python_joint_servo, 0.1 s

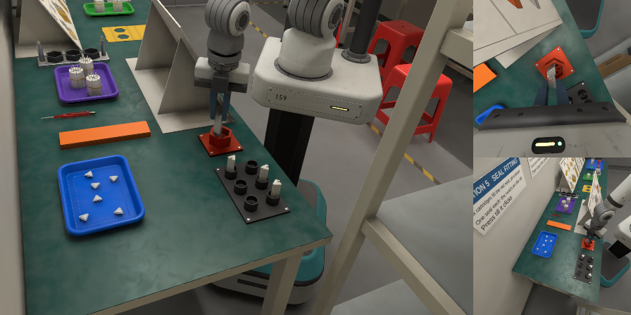R joints 28 17 137 0 26 -35, 368 -168 93, 1 -1 -100, -11 99 -1, 14. Torso joints 488. Camera 1114 -19 579, -77 -10 -62, -20 97 10
arm.servo_j([0.497, 0.291, 2.390, -0.006, 0.452, -0.606])
arm.gripper.move(0.014)
torso.move(0.488)

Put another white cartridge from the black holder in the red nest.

arm.servo_j([0.497, 0.320, 2.396, -0.007, 0.417, -0.604])
arm.gripper.move(0.011)
